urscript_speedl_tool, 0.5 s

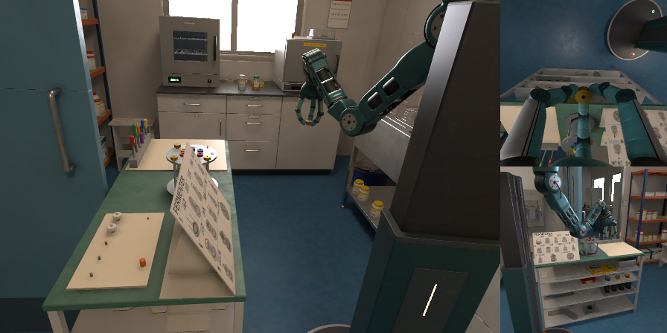R 248 354 1188, 0 100 -1, -37 0 -93, 20, tips 0 -18 152, 16 9 152, -16 9 152. Base. Camera 655, 2 43 90, 100 -5 0

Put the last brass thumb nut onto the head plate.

speedl(in_tool([0.000, 0.000, 0.001, 0.00, 0.00, 0.00]), a=5)
rq_move(245)
set_thumb([0.000, 0.000, 0.000])
set_index([0.000, 0.000, 0.000])
set_middle([0.000, 0.000, 0.000])
set_base([0.296, 0.043, 0.594])
